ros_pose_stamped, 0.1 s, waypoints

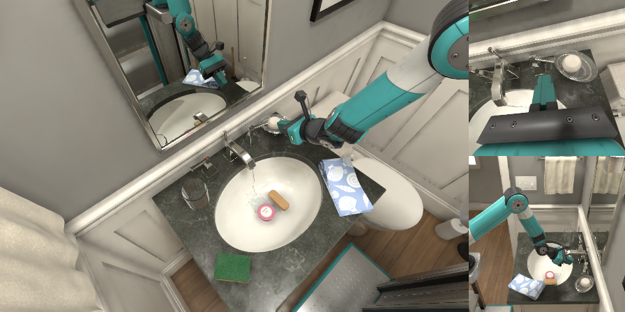R 776 10 1011, 84 0 -55, 0 -100 -1, 0. Camera 485 437 1567, 46 -34 -82, -65 -76 -4
pose: {position: {x: 0.7755, y: 0.0097, z: 1.0108}, orientation: {x: -0.880, y: 0.002, z: -0.475, w: 0.003}}
gripper: {position: 0.0000}

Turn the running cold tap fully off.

pose: {position: {x: 0.7750, y: 0.0095, z: 1.0120}, orientation: {x: -0.880, y: 0.002, z: -0.475, w: 0.002}}
